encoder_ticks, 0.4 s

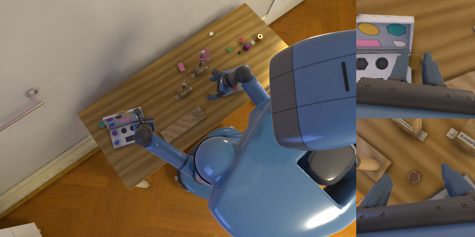R joints -7 -22 144 16 -96 151, 352 -120 874, 38 33 -87, 65 -76 0, 94. L joints 19 -6 126 28 -96 135, 461 237 860, 48 -33 -82, -56 -83 1, 28. Torso joints 619. Base. Camera 95 359 2089, 20 -19 -96, -67 -74 1
1969,1800,3681,2233,957,3772,94,2266,1976,3480,2368,956,3590,28,619,0,0,2048

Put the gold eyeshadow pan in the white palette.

1971,1799,3682,2233,957,3771,94,2367,2036,3363,2392,969,3496,19,619,0,0,2048
